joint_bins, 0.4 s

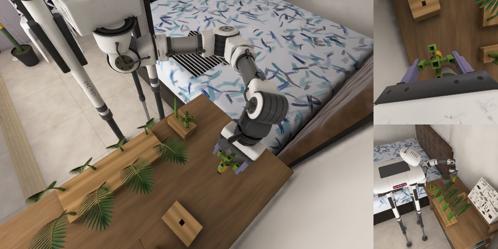R joints -64 91 78 104 -105 -90 44, 722 49 245, 2 -27 -96, -100 -8 0, 77. Torso joints 675. Base. Camera 776 -173 754, -39 35 -85, 64 77 2

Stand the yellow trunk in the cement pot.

100 129 121 109 120 109 182 156 125 128 128 128
